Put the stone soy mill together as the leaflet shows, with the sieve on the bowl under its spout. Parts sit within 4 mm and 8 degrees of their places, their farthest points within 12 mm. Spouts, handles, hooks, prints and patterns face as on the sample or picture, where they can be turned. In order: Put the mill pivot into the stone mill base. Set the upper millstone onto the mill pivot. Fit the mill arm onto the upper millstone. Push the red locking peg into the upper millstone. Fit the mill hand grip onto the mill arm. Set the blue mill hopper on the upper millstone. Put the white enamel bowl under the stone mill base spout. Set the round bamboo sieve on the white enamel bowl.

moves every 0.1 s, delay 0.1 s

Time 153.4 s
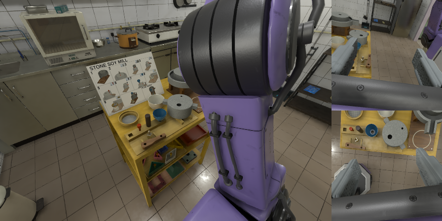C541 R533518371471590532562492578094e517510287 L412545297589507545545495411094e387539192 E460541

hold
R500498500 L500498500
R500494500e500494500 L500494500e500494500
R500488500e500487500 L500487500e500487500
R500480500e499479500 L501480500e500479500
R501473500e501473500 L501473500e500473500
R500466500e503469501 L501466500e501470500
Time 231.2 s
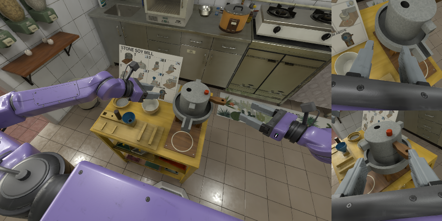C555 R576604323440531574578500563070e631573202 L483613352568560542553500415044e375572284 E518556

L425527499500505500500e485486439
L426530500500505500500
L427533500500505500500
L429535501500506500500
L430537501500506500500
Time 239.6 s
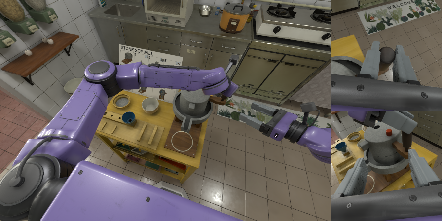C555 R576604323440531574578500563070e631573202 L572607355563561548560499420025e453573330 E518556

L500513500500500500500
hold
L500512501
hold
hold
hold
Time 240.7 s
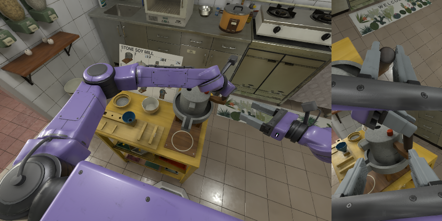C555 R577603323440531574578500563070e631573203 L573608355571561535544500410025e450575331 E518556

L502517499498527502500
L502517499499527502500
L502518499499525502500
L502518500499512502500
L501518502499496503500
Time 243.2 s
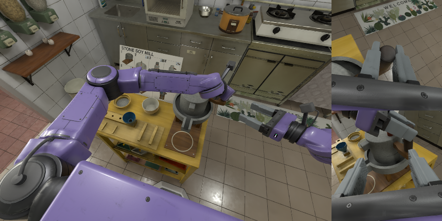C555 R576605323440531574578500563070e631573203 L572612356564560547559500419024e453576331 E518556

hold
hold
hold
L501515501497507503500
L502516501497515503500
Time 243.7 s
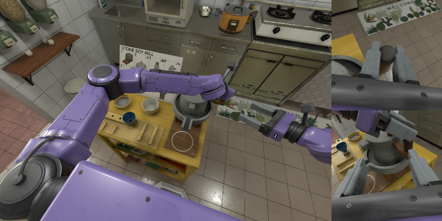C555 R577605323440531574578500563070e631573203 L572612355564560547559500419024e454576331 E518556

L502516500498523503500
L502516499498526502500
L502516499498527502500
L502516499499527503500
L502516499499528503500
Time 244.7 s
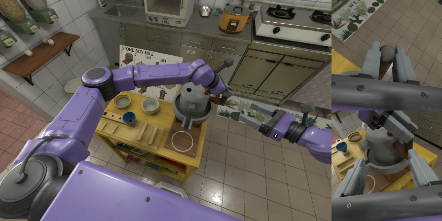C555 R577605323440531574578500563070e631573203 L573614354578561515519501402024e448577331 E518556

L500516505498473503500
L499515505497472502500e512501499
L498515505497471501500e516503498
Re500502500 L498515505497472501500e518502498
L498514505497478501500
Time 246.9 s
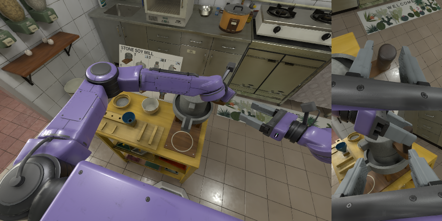C555 R576604323440531574578500563070e631573202 L572613354563561548560500420044e453573330 E518556

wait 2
L495492497
L490484493
L481471487
L471465483499501500500
L455471482499503500500
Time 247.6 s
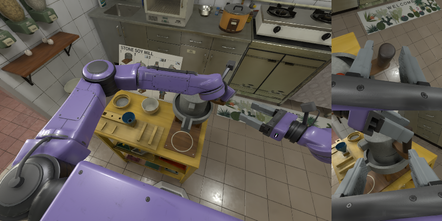C555 R576604323440531574578500563070e630573202 L568608352564561548560500420044e448569330 E518556

L441483483499506500540
L430497486500507500540
L424506489500508500532
L422513491500508501500
L421517493500508501500
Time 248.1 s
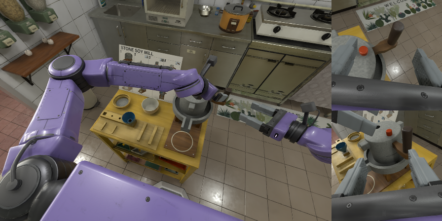C555 R576604323440531574578500563070e631573202 L549603347567561544555499417094e428567329 E518556

L422520494500508501500
L423522496499507500500e421513452
L423524497499507500500e425512444
L423526499499506500500e432511438
L424528500500506500500
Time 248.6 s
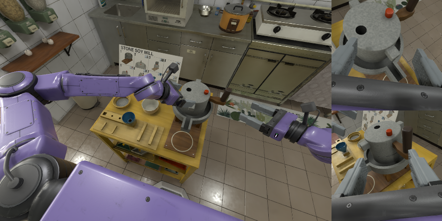C555 R576604323440531574578500563070e631573202 L516610345571561536546499411094e392572310 E518556

L425530500500505500500
L426532501500504500500
L426533501500503500500
L427535502500503500500
L427536502
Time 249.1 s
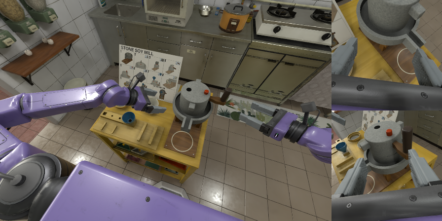C555 R576604323440531574578500563070e631573202 L491621345573561532540499409094e378573290 E518556

L428538502500502501500
L429538502500502501500
L430539501
L431540501500502500500
L433542501e497504476
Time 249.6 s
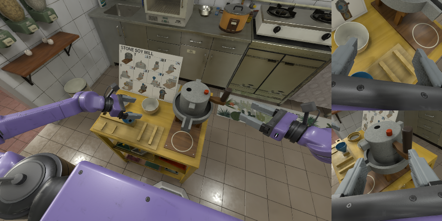C555 R576604323440531574578500563070e631573202 L461636346573562530538499408094e371574267 E518556

L438542502
L456540503
L476535504
L491524503
L498514502
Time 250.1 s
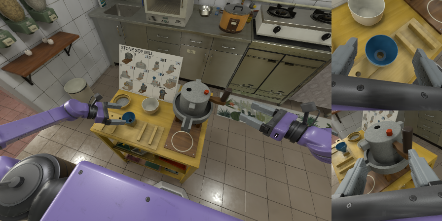C555 R576604323440531574578500563070e631573202 L443651347574561529537499407094e371576266 E518556

hold
hold
hold
hold
L506506503
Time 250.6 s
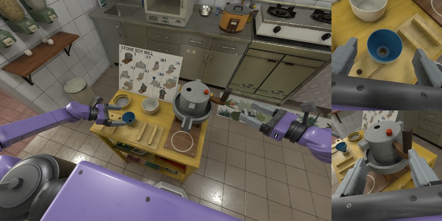C555 R576604323440531574578500563070e631573202 L442654347573561529537499407094e371577266 E518556

L513513506500500501500
L518519508
L520521509
L518519508
L515517506
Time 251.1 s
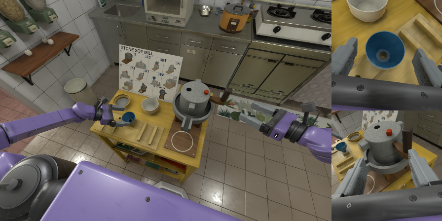C555 R576604323440531574578500563070e631573202 L447658349573562529537500407094e372577273 E518556

L510511504
hold
hold
hold
hold
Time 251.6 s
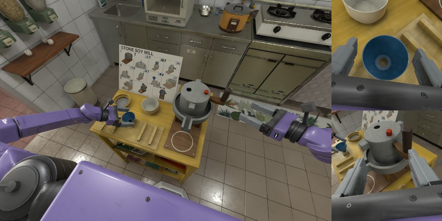C555 R576604323440531574578500563070e631573202 L451662351573562529537500407094e374577279 E518556

L500500500500500500474
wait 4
L500500500500500500495
hold
hold
L500490500
L501479500
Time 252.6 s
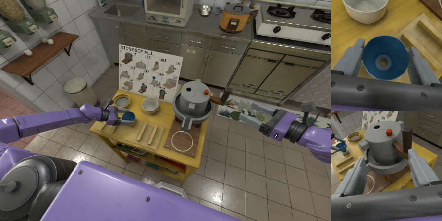C555 R576604323440531574578500563070e631573202 L451662351573562529537500407072e374577279 E518556

L505461501
L512448502500499500500
L526442505500497500500
L540442508500494500500
L551444510500493500500
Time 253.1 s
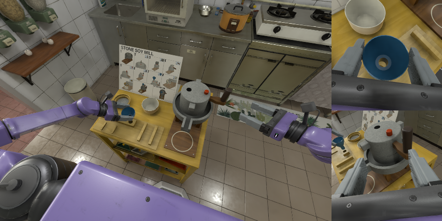C555 R576604323440531574578500563070e631573202 L455647352572562530538500408072e372576274 E518556

L557445512501492500500
L559446512501492499500
L560446512501492499500
L560446512500492499500
L560447513500492499500
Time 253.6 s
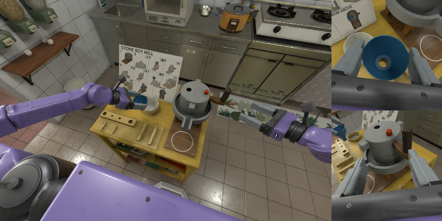C555 R576604323440531574578500563070e631573202 L476627356569562537547500412072e376574286 E518556

L561448513500492499500
L561450513500492499500e532489554
L563452513501492499500
L564455513500492500500
L568460514501492500500
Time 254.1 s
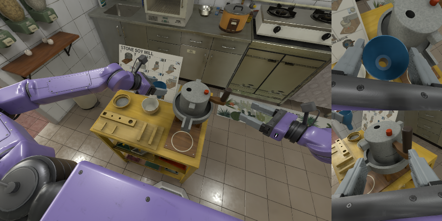C555 R576604323440531574578500563070e631573202 L497609360566562542554500416072e385570302 E518556

L570467514500491500500
L571480514501491499500
L567494513501491499500
L550508510501493499500
L532518506
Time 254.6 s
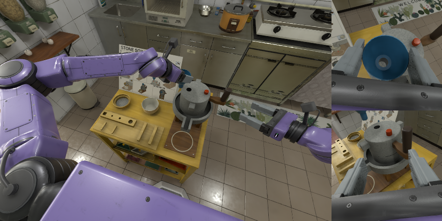C555 R576604323440531574578500563070e630573202 L525598366560562551564500423072e412563323 E518556

L514518503
L504513501500499500500
hold
L500502500
hold
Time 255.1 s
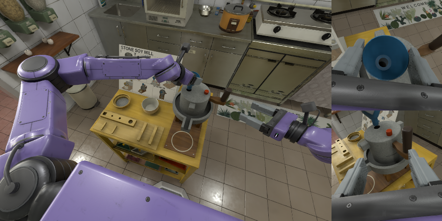C555 R576604323440531574578500563070e631573202 L531603367559562552567500425072e417564325 E518556

hold
L500503501
L499505501
L499508501
L500509501
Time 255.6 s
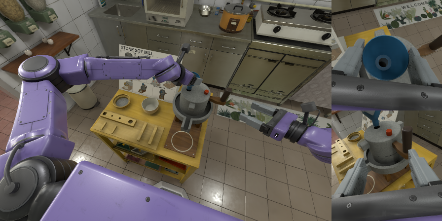C555 R576604323440531574578500563070e631573202 L531604368559562552567500425072e417565325 E518556

L500510501
L500511500
hold
L500505500
L500502500
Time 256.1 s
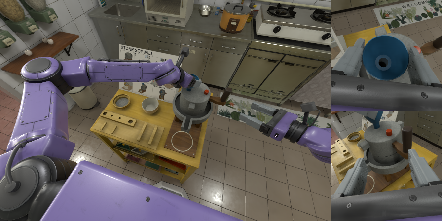C555 R576604323440531574578500563070e631573202 L531608368559562552567500425072e417566326 E518556

hold
hold
hold
L499505500
L499510500
L499514500
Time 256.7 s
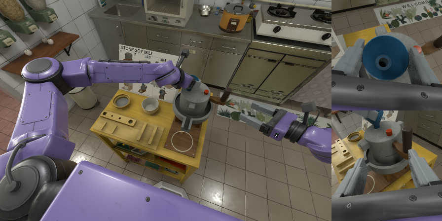C555 R576604323440531574578500563070e631573202 L531609368559562552567500425072e417567326 E518556

L500515500
L501511500499500500500
L501507500499500500521
hold
L500501500500500500500
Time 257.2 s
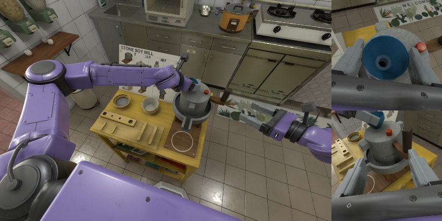C555 R576604323440531574578500563070e631573202 L532613368559562552567500425094e417569326 E518556

hold
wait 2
L496493496
L491484492
L484471486
L477463481500499500460
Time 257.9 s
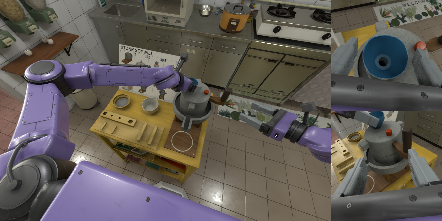C555 R576604323440531574578500563070e631573202 L531612367559562552567500425093e416568325 E518556

L465470480501496500460
L453485482501492500460
L446511489501487500464
L444533496502484500500e465519478
L448551504502483500500
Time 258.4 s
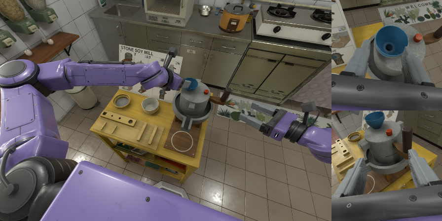C555 R576604323440531574578500563070e631573202 L515604361554561558573501431029e401566318 E518556

L454561509502483500500
L459566512501483500500
L463569514501483501500
L465570515501483501500
L466570516502482501500
